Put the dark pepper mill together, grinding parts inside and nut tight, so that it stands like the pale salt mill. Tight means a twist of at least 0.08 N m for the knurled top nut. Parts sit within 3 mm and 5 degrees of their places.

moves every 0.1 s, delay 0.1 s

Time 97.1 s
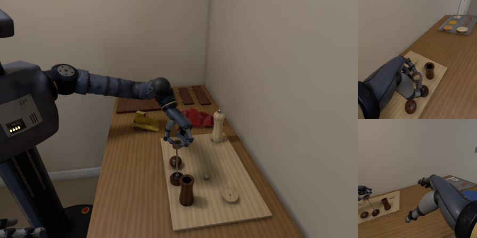C531 R430591308558556560581464455096t515488623i521606624m504606625r487607622l472604602e312613295 L497623403483591462409500541017t517475607i517432608m507455563r490457556l478459551e450611499

L499534501
L499537501
L500537501
L500536501e493510504
L499535500e493509504
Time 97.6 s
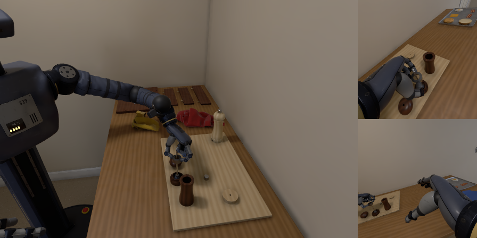C531 R430591308558556560581464455096t515488623i521606624m504606625r487607622l472604602e312613295 L497641404483591462409500541017t517475607i517432608m507455563r490457556l478459551e446618502

L500529500
L500521500
L500511501
L499503500
hold
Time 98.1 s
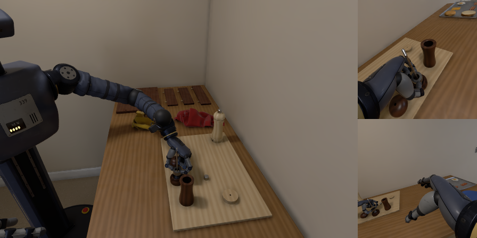C531 R430591308558556560581464455096t515488623i521606624m504606625r487607622l472604602e312613295 L497655404483591462409500541017t517475607i517432608m507455563r490457556l478459551e443622502

hold
hold
L500502500494500502500
L500504501489500504500
L500505502487500505500
L501505502488499505500
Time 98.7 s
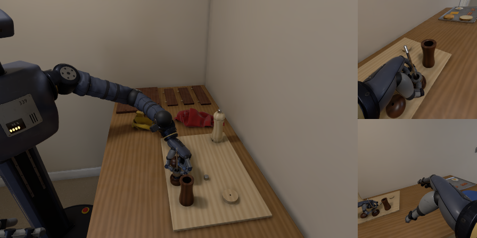C531 R430591308558556560581464455096t515488623i521606624m504606625r487607622l472604602e312613295 L496656404480586453409501541017t517475607i517432608m507455563r490457556l478459551e441623505

L501506501493499504500
L500504500
L500503501499500500500
L501501503
L501500503503500499500
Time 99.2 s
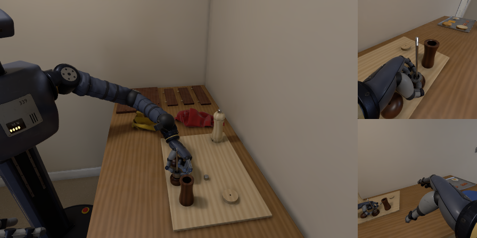C531 R430592308558556560581464455096t515488623i521606624m504606625r487607622l472604602e312613295 L496658404477580445408500540017t517475607i517432608m507455563r490457556l478459551e439625506

L500500501507500497500
L500501499509500496500
L500502499510500496500
L499503499509500496500
L499504499508500496500
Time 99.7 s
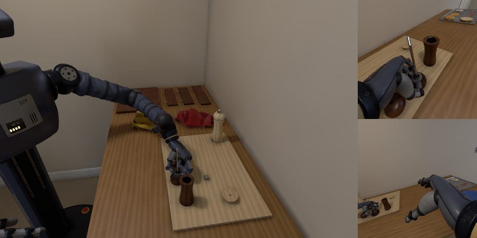C531 R430591308558556560581464455096t515488623i521606624m504606625r487607622l472604602e312613295 L497659405481588457408500540017t517475607i517432608m507455563r490457556l478459551e441624504

hold
hold
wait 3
Lt500498499i500503499
Lt499500500i500501500
Lt500502500i500499500
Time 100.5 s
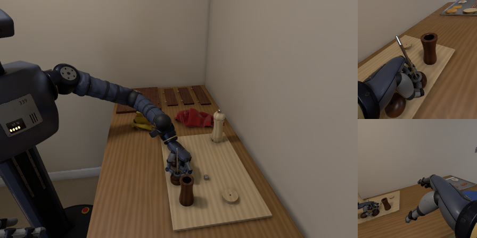C531 R430591308558556560581464455096t515488623i521606624m504606625r487607622l472604602e312613295 L497660405484591462408501540017t517475607i517432608m507455563r490457556l478459551e442624503

Lt500503500i500497500
Lt500505501i500496500
Lt499508501i499492500m500501503r500501502l500501502
Lt498506500i499494499m500501507r500503503l500501504
L500501500t499504499m500502507r500502506l500501503
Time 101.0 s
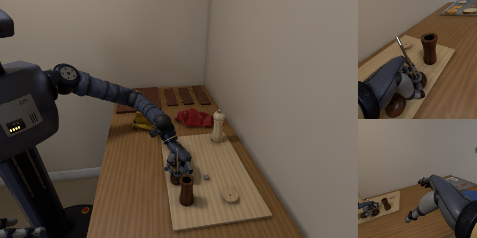C531 R430591308558556560581464455096t515488623i521606624m504606625r487607622l472604602e312613295 L497660405484591462408501540027t516482608i517425608m507455564r490458557l478459552e442624503

Lt501500499m500501507r500501504l501501505
Lt501499500m500500505
L500494502r500500502l501501504
L501484505r500500502l500500502
L503476507r500500502l500500502
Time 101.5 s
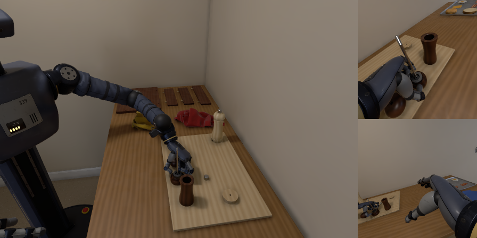C531 R430591308558556560581464455096t515488623i521606624m504606625r487607622l472604602e312613295 L497659405484591462408501540029t516483607i516423607m507456573r490460562l479461558e442623503

L504472509r500500502
L504470509r500500502
L503472508
L503479506
hold
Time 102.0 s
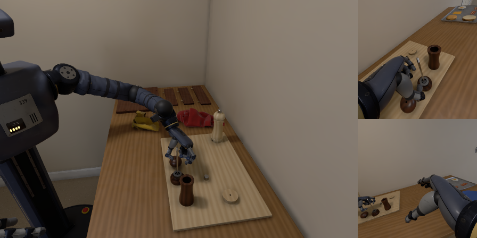C531 R430591308558556560581464455096t515488623i521606624m504606625r487607622l472604602e312613295 L499645409484591462408501540029t516483607i516423607m507456574r490460565l479461560e444618506

hold
hold
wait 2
Lt500501501i500499502m500500501
Lt501505508i500493510m499499512
Lt502514515i502482517m498486535
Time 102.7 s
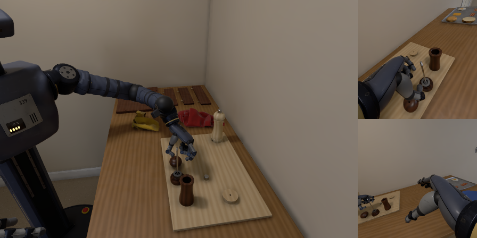C531 R430591308558556560581464455096t515488623i521606624m504606625r487607622l472604602e312613295 L499643410484591462408501540030t516484608i516422609m507456575r490460566l479461560e444617506

Lt499523515i505476514m499456548
Lt498522508i507481506m501443537
Lt500515501i506494501m502454516
Lt499507498i503497499m501475501
Lt499503499
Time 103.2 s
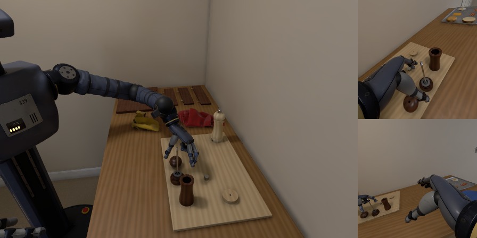C531 R430591308558556560581464455096t515488623i521606624m504606625r487607622l472604602e312613295 L499643410484591462408501540096t516510623i523396625m506400626r490460566l479461560e444617506

Lt499501500
hold
hold
hold
L500489500501499500500t500488501i501508500m500509500
L500477499501498500500i501511500m500513500
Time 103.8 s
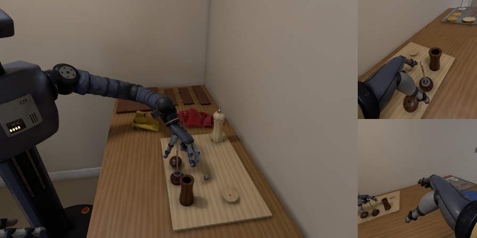C531 R430591308558556560581464455096t515488623i521606624m504606625r487607622l472604602e312613295 L499643410484591462408501540096t515512623i523397625m506394625r490460566l479461560e444617506

L501466497501497500500t500487501i500511500m500513500e509487494
L502460493501495500500t500499500i500499500m500501500e512485489
L505461485501494499500t500493500i500502500m500503500r500500499l500500499
L508469476501494500500t500496500i500504500m500504500r500500501l500501500
L513488467502494500500i500504500
